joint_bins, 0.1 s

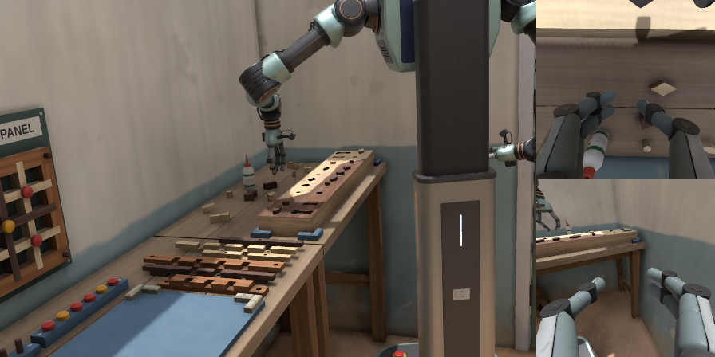R joints -32 24 87 129 -50 -36, 334 -214 75, 65 73 -21, 75 -67 0, 58, tips 0 -38 146, 12 37 147, -12 37 147. L joints -20 59 100 57 -75 -15, 346 491 96, 1 -1 -100, -92 39 -1, 29, tips 0 24 145, 12 -22 146, -12 -23 147. Torso joints 863. Base. Camera -1608 460 534, 97 3 -23, 1 -100 -9

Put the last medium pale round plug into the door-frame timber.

128 128 128 128 128 128 118 128 128 128 128 128 128 128 128 128 132 129 111 133 132 123 58 128 128 128 128 128 128 128 128 128 128 128 128 128
